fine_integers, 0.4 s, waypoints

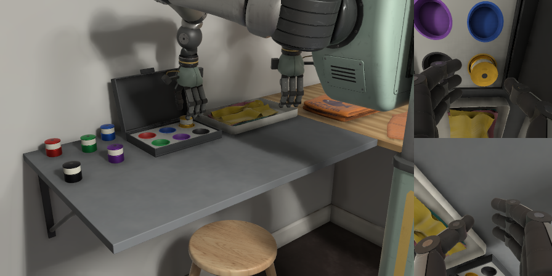R 417 -106 115, 9 -6 -99, -85 51 -11, 24, tips 0 -21 145, 23 20 147, 0 20 147, -23 19 147. L 634 119 75, 11 -1 -99, 99 0 11, 59, tips 0 39 145, 23 -37 147, 0 -38 147, -23 -37 147. Base. Camera -461 869 479, 75 -56 -35, -61 -79 -1
41663,-10649,11486,-15191,26839,-1506,2370,0,-2148,14484,2303,1972,14676,0,1991,14668,-2303,1947,14651,63449,11867,7526,21566,21661,1118,5895,0,3913,14524,2303,-3700,14672,0,-3752,14668,-2303,-3697,14671,0,0,0

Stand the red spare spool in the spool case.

41663,-10633,11488,-15192,26839,-1509,2400,0,-2163,14480,2303,1944,14687,0,1982,14668,-2303,1972,14661,62458,16767,13238,18459,23922,1115,5831,0,3867,14521,2303,-3675,14650,0,-3769,14673,-2303,-3734,14674,-22,3,-1
